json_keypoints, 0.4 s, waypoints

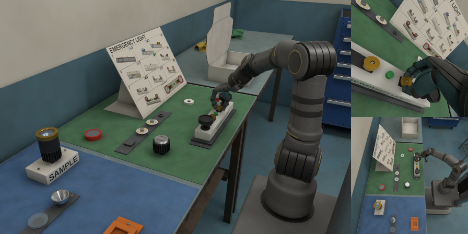R 368 -270 839, 0 0 -100, 96 -28 0, 16, tips 7 26 103, 20 54 105, 5 55 105. Base. Camera 59 757 1357, 38 -80 -47, -90 -44 1
{"arm": {"points": [368.1, -270.1, 959.4, 351.0, -264.9, 839.4, 385.5, -275.0, 839.4], "thumb": [7.1, 25.6, 103.3], "index": [20.1, 53.7, 104.7], "middle": [5.2, 54.5, 104.5]}, "base": [0.0, 0.0, 0.000]}

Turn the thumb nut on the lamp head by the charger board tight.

{"arm": {"points": [368.1, -271.3, 960.3, 357.4, -267.8, 840.3, 378.9, -274.4, 840.3], "thumb": [8.8, 28.9, 102.4], "index": [19.6, 52.9, 104.3], "middle": [5.1, 53.5, 104.0]}, "base": [0.2, -0.2, 0.000]}
